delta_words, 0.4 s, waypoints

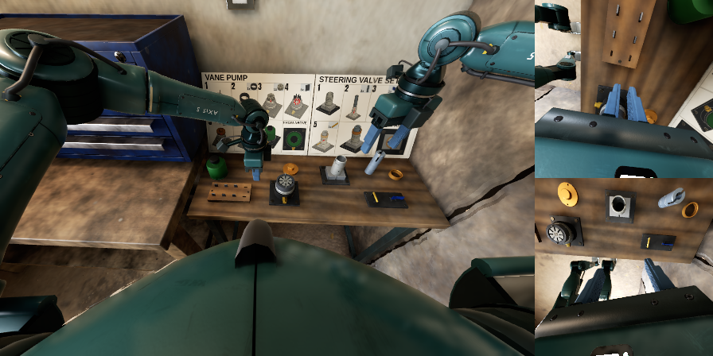R 276 286 337, -1 100 -1, 97 1 26, 70. L -34 438 372, 0 100 0, 4 0 100, 14. Base. Head -3 51. Camera 530, 0 78 63, 100 0 0

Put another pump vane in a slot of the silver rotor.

R right 0 L left 78 down 39 away 7 tipaway 0
